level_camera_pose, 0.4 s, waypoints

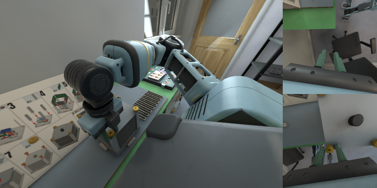R -104 304 170, 0 100 0, 49 0 87, 33. L -395 194 -276, 0 100 0, 65 0 -76, 26. Base. Head -55 38. Camera 1277, 0 62 79, 100 0 0
R474576293500600500549500587033 L401548181500600500565500424026 B500500500 E500500

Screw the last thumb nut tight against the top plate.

R474576293500600500461500592030
